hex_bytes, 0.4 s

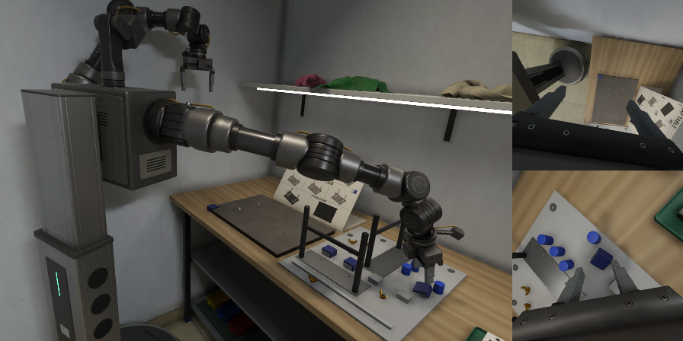R 505 489 736, 34 92 19, 8 17 -98, 50. L -241 45 1297, 0 100 0, 83 0 55, 110. Base. Camera 573, 2 29 96, 100 -6 0

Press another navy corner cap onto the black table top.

8257DB81F7BB84ED44925800800800800800800000800800800
